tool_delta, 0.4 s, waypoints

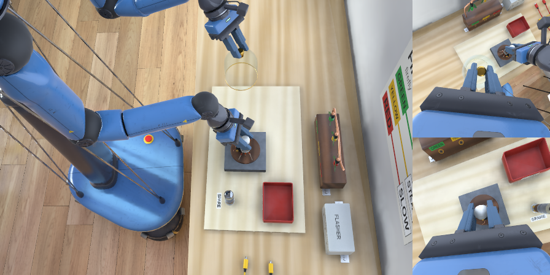R 12 1194 529, 48 87 -10, -20 0 -98, 28. L 2 1015 734, 40 84 -36, -67 0 -74, 22. Camera 2097, -8 91 42, 100 9 0

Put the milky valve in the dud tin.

R506500490500500500491 L500500499500500500478
